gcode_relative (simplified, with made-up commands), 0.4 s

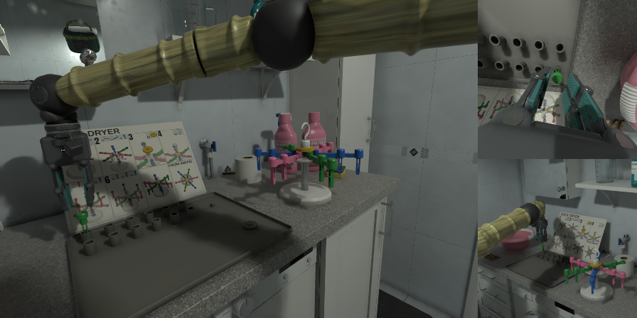R 964 149 121, 1 0 -100, 27 96 0, 32. Base. Camera 326 224 307, 71 -66 -22, -69 -72 -5

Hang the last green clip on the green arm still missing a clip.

G91 G1 X0.1 Y0.2 Z-2.5
